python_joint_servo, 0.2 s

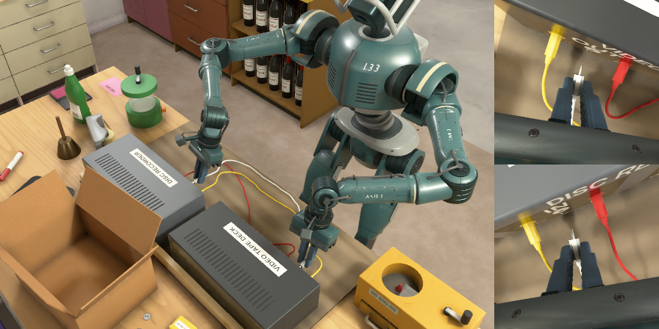R joints 85 36 -91 89 -111 78 -116, 572 -180 60, 31 -5 -95, -15 -99 1, 11. L joints 85 45 -90 90 73 -75 55, 567 244 60, 29 3 -96, 13 -99 1, 11. Torso joints 410. Base. Camera 1202 750 1133, -49 -55 -68, -74 68 -2
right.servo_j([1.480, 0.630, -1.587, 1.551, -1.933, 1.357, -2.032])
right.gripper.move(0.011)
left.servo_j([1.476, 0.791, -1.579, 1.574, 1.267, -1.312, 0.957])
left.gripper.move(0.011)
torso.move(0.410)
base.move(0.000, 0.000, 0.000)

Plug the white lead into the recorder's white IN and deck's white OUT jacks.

right.servo_j([1.473, 0.628, -1.585, 1.512, -1.920, 1.306, -2.176])
right.gripper.move(0.000)
left.servo_j([1.469, 0.786, -1.569, 1.534, 1.296, -1.279, 0.797])
left.gripper.move(0.000)
